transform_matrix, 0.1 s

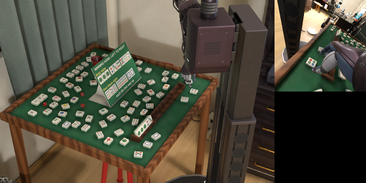R 1 -366 66, -22 14 -97, 53 85 1, 32, tips 12 9 104, 12 70 106, 5 37 62, -8 33 55, -18 33 49. Base. Camera 476 1558 1367, -8 -82 -57, -100 10 0
matrix: -0.821 0.528 -0.217 0.001 0.509 0.849 0.141 -0.366 0.259 0.006 -0.966 0.066; gripper: 0.032; thumb: 0.012 0.009 0.104; index: 0.012 0.070 0.106; middle: 0.005 0.037 0.062; ring: -0.008 0.033 0.055; little: -0.018 0.033 0.049
base: 0.000 0.000 0.000

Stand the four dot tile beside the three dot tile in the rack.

matrix: -0.821 0.528 -0.216 0.001 0.509 0.849 0.142 -0.365 0.258 0.006 -0.966 0.061; gripper: 0.030; thumb: 0.012 0.012 0.104; index: 0.012 0.068 0.106; ring: -0.008 0.034 0.055
